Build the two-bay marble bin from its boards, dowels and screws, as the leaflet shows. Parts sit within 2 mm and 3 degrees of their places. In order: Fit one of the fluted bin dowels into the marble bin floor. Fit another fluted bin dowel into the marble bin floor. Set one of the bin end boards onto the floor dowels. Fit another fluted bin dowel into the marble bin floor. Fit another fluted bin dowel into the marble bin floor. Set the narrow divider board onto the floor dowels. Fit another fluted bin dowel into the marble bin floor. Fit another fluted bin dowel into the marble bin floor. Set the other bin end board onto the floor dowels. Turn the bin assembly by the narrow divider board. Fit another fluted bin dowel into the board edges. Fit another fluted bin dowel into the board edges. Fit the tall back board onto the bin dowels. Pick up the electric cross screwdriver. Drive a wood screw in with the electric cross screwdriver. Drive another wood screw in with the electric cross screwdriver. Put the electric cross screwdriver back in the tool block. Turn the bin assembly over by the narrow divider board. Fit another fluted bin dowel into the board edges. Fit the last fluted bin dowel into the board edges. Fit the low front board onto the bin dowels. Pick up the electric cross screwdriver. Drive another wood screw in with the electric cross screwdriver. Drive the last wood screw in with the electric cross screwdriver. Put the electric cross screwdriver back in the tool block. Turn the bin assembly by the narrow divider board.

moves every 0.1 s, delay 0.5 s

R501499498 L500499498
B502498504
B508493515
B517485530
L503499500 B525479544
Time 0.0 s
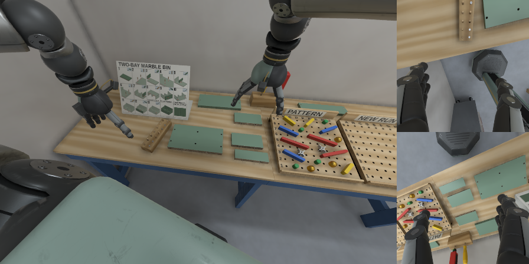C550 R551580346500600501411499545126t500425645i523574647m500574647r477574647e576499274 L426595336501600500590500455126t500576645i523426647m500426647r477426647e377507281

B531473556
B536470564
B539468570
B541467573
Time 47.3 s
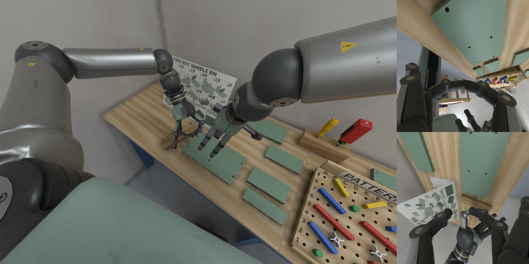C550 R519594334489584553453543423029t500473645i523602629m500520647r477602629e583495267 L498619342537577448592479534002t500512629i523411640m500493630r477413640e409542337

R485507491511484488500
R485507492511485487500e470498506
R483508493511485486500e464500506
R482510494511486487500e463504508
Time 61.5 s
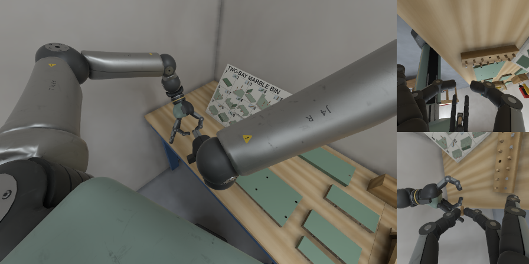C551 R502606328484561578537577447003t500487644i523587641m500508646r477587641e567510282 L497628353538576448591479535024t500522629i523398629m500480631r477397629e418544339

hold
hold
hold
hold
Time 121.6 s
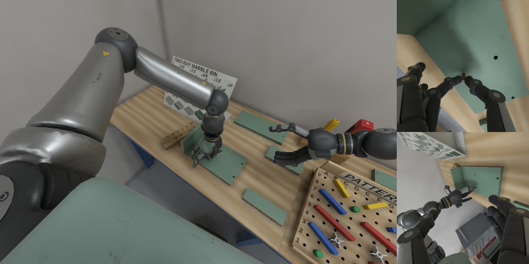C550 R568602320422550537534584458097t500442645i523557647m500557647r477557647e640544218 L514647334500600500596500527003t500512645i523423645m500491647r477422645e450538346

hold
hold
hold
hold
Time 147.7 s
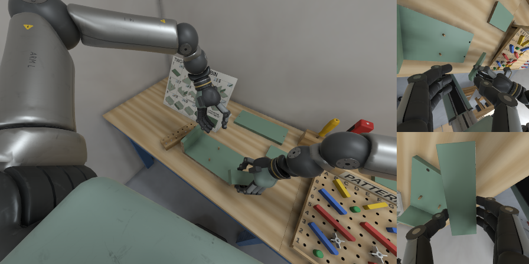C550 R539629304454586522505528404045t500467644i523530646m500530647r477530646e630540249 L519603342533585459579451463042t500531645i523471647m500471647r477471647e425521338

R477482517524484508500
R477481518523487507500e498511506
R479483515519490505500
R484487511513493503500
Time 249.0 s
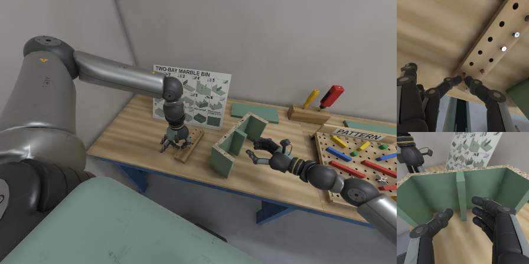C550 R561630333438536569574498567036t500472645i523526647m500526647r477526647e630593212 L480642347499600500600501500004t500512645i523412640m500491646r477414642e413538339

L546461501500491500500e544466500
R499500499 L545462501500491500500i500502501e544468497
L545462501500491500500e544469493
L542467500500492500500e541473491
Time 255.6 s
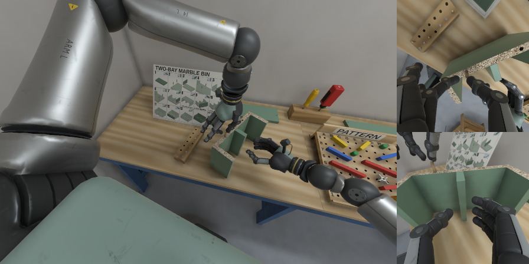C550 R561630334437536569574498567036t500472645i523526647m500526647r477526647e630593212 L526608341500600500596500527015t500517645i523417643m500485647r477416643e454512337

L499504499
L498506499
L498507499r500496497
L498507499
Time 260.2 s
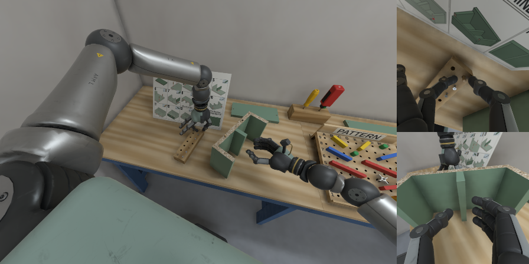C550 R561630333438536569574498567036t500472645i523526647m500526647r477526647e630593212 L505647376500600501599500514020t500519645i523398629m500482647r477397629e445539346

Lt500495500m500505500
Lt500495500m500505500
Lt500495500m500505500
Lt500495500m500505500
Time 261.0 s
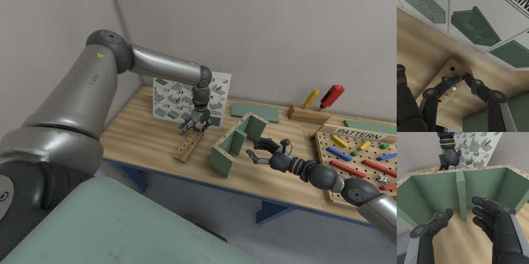C550 R561630333438536569574498567036t500472645i523526647m500526647r477526647e630593212 L505647376500600501599500514008t500513645i523398629m500489647r477397629e445539346

Li500506505r500506505
Lt500492497i500506505m500511496r500506505
Li500506505m500510496r500506505
Li500507505r500507505
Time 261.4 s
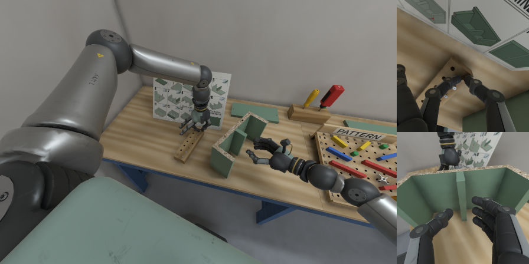C550 R561630333438536569574498567036t500472645i523526647m500526647r477526647e630593212 L505647376500600501599500514004t500512645i523398630m500490647r477398630e445539346

L500499498i500507505r500507504
Lt500493497i500506504r500506504
Li500506504r500507504
Lr500507504
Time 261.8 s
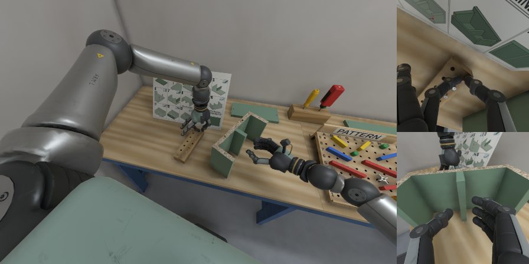C550 R561630333438536569574498567036t500472645i523526647m500526647r477526647e630593212 L505647376500600501599500514003t500511645i523405635m500491647r477405636e445539346

hold
hold
L500492499i500500499r500503502
L500485499
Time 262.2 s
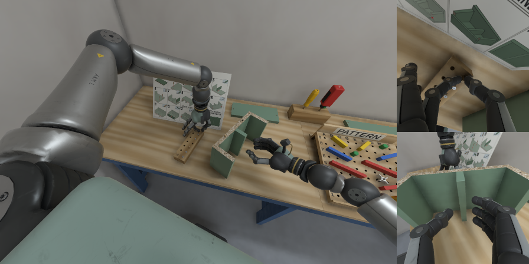C550 R561630333438536569574498567036t500472645i523526647m500526647r477526647e630593212 L505647375500600501599500514003t500511645i523412641m500491647r477413641e445539346

L499481499i500500499
L500480499500499500500i500504502r500500499
L506475499i500506503r500499499
L514470498500499500500
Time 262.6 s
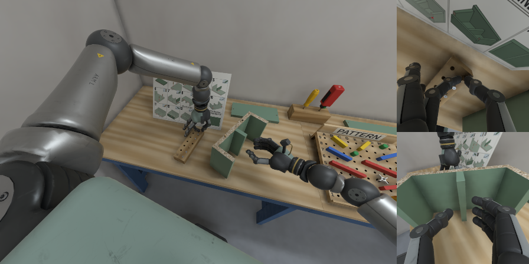C550 R561630333438536569574498567036t500472645i523526647m500526647r477526647e630593212 L505646375500600501599500514003t500511645i523416643m500491647r477418644e444538346

L526465496500498500500i500504502r500502501
L537461495500496501500
L542461495500496501500
L544461495500496500500e543480490
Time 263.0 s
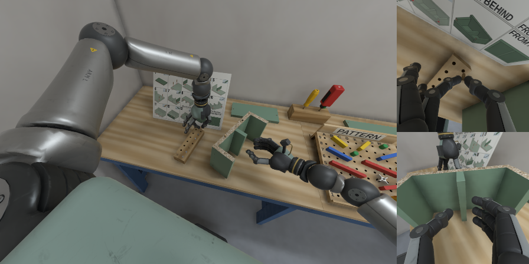C550 R561630333438536569574498567036t500472645i523526647m500526647r477526647e630593212 L506637375501600501599499515003t500511645i523418643m500491647r477420644e444534345

L543462495499495500500e546476485
L542461495500495500500e547479483
L541465495500496500500e546483480
L536474495e543489480
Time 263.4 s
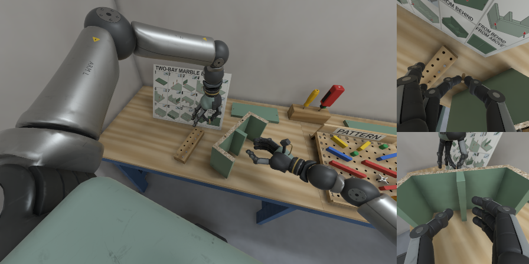C550 R561630333438536569574498567036t500472645i523526647m500526647r477526647e630593212 L520621374500600501598500519003t500511645i523422645m500491647r477421645e455527343

L523491497500499500500e529498487
L509506499
L500508500
hold
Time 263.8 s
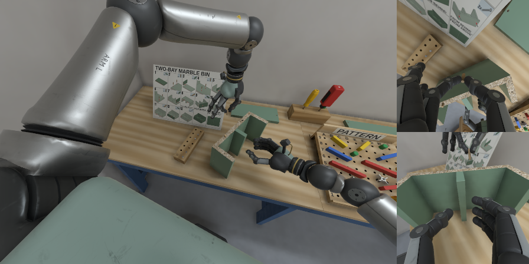C550 R560630333438536569574498567036t500472645i523526647m500526647r477526647e630593212 L539606371500600500597500526003t500511645i523422645m500491647r477422645e474517336

hold
hold
L503502494
L507504490
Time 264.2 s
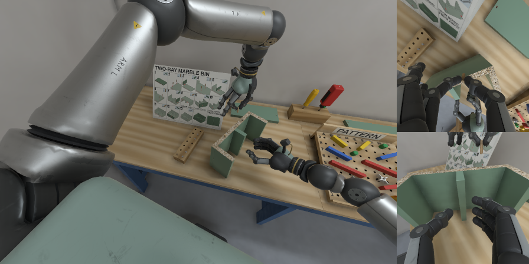C550 R560630333437536569574498567036t500472645i523526647m500526647r477526647e630593212 L545605371499600500596501527003t500511645i523422645m500491647r477422645e481517332

L509505487
L509504488
L507504489
L505503492
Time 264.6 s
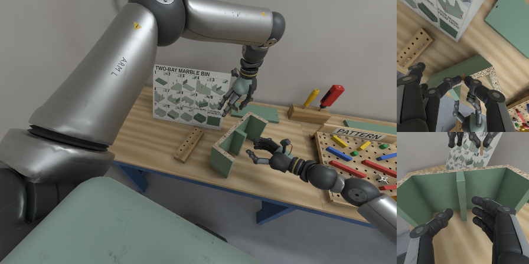C550 R560629333437536569574498567036t500472645i523526647m500526647r477526647e630593212 L546605370500600500596500527003t500511645i523422645m500491647r477422645e481517333

L502502496
hold
L498500499
hold
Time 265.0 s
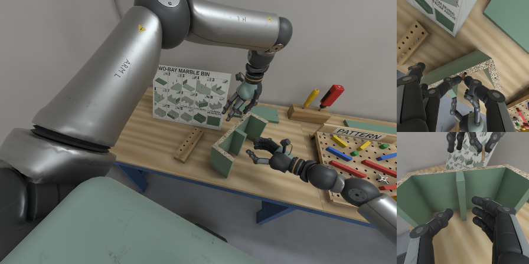C550 R560630333437536569574498567036t500472645i523526647m500526647r477526647e630593212 L551608365500600500596500527003t500511645i523422645m500491647r477422645e484518332

hold
hold
hold
hold
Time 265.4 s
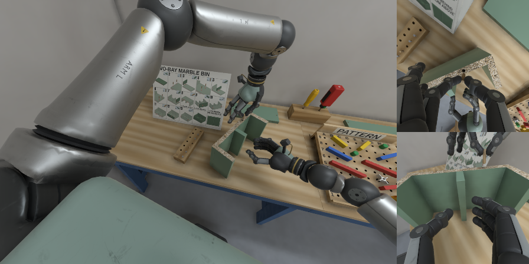C550 R560630333437536569574498567036t500472645i523526647m500526647r477526647e630593212 L551608364500600500596500527003t500511645i523422645m500491647r477422645e484519332

L497499500
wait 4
L499501500
L499503501
L499504501
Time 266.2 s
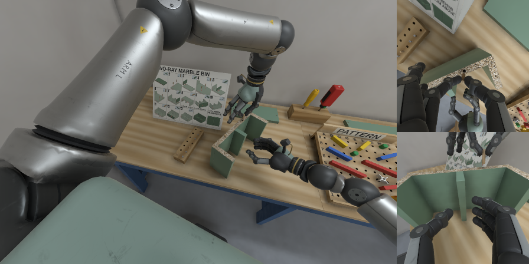C550 R560629333437536569574498567036t500472645i523526647m500526647r477526647e630593212 L551608364500600500596500526003t500511645i523422645m500491647r477422645e484519332

L498504500
L498503499
L498502499
L499502499
L499502499
L499502499
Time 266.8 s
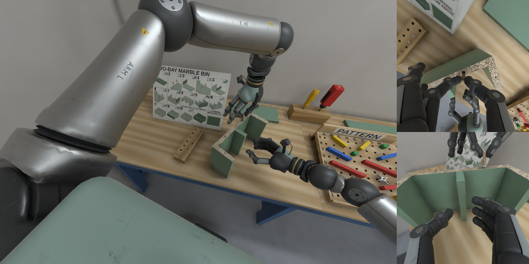C550 R560630333438536569574498567036t500472645i523526647m500526647r477526647e630593212 L551610365500600500596500526003t500511645i523422645m500491647r477422645e485520332

hold
L499501500
L499502499
L499502499
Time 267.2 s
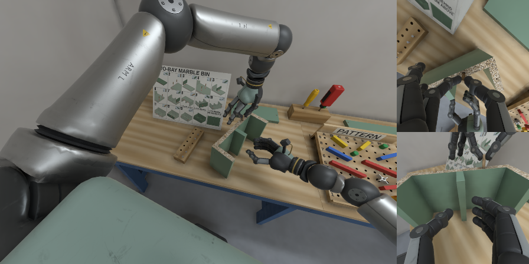C550 R560629333437536569574498567036t500472645i523526647m500526647r477526647e630593212 L551611365500600500596500527003t500511645i523422645m500491647r477422645e485520332

L498502499
L498502499
hold
L498499499
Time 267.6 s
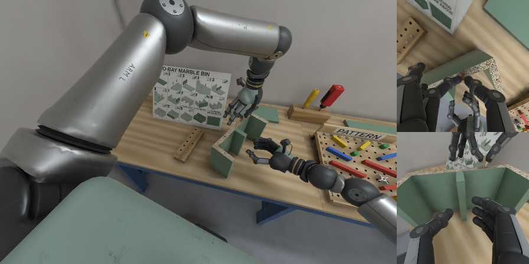C550 R560630333437536569574498567036t500472645i523526647m500526647r477526647e630593212 L552612365500600500596500527003t500511645i523422645m500491647r477422645e485521332

hold
hold
hold
hold
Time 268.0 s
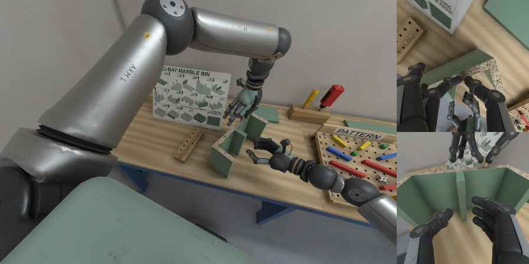C550 R560630333438536569574498567036t500472645i523526647m500526647r477526647e630593212 L552613365500600500596500527003t500511645i523422645m500491646r477422645e485521333

hold
L499500499t500495498m500507497
L499500499500501500500t500499499m500502499
Lt500501500m500499500
L498499499500499500500
L498495499t500501500m500499500
L497490499t500501500m500499500
L494488498t500504500m500497500
L490490496t500505500i500491495m500495500r500491495
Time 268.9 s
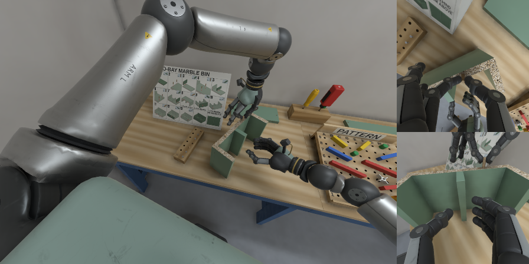C550 R560629333437536569574498567036t500472645i523526647m500526647r477526647e630593212 L552613365499600500597501526005t500512645i523422645m500490647r477422645e485521332

L489494496t500504500i500486492r500486492
L490497497i500483490r500484491
L493500497i500487491r500485490
L496501498i500489492r500489491
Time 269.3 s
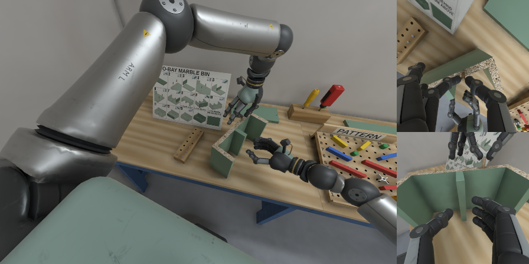C550 R560629333437536569574498567036t500472645i523526647m500526647r477526647e630593212 L551610364499600500596501527008t500514645i523422645m500488647r477422645e484519332

L498502499i500492493r500494495
L498503499i500494495
L498504499r500497498
L498506499r500496496
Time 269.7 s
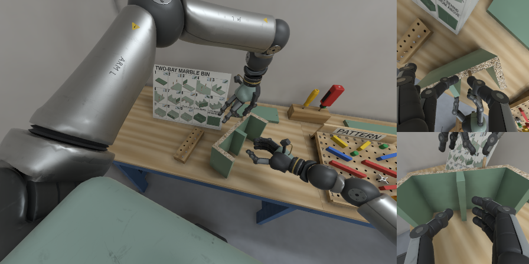C550 R560629333438536569574498567036t500472645i523526647m500526647r477526647e630593212 L548608363499600500596501527016t500517645i523408637m500484647r477407637e481518333

L498507499500500500500i500499499
L498508499
L498508499
L498508499
